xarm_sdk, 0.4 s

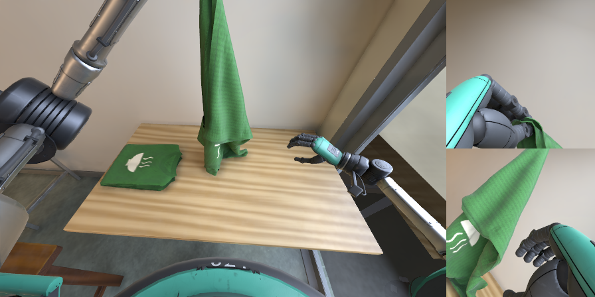R 475 -246 1049, 45 60 -66, 38 54 75, 48, tips 15 16 124, 21 78 125, 4 78 125, -12 79 121, -28 81 109. L 588 56 1501, 85 0 -53, -53 0 -85, 0, tips 15 -39 125, 22 -50 126, 4 -49 126, -12 -47 121, -28 -49 109. Base. Head 3 46. Camera 85 4 1465, 69 4 -72, 5 -100 0
right.set_servo_cartesian([475.4, -245.8, 1049.3, 131.1, 0.9, 143.6])
right.set_gripper_position(421)
right.move_thumb(14.7, 15.8, 124.4)
right.move_index(20.9, 78.3, 125.0)
right.move_middle(4.0, 78.4, 125.1)
right.move_ring(-12.5, 78.6, 121.4)
right.move_little(-27.6, 80.8, 109.5)
left.set_servo_cartesian([588.0, 55.5, 1501.4, -122.0, 0.1, -89.8])
left.set_gripper_position(0)
left.move_thumb(15.3, -38.6, 124.9)
left.move_index(22.1, -50.3, 125.6)
left.move_middle(4.1, -49.4, 125.8)
left.move_ring(-12.4, -47.3, 121.3)
left.move_little(-27.8, -48.6, 109.2)
base.move(0.0, 0.0, 0.0)
head.move(2.9, 45.7)

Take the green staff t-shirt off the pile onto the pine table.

right.set_servo_cartesian([454.8, -211.6, 1060.9, 138.3, 2.1, 142.9])
right.set_gripper_position(423)
right.move_thumb(14.8, 16.0, 124.4)
right.move_index(20.8, 78.5, 125.0)
right.move_middle(4.0, 77.9, 125.1)
right.move_ring(-12.5, 78.2, 121.4)
right.move_little(-27.5, 81.0, 109.4)
left.set_servo_cartesian([588.3, 55.4, 1502.1, -121.9, 0.2, -89.8])
left.move_thumb(21.7, -82.5, 98.7)
left.move_index(17.4, -24.9, 111.7)
left.move_middle(5.2, -36.5, 118.4)
left.move_ring(-12.4, -47.2, 121.3)
left.move_little(-27.8, -48.5, 109.3)
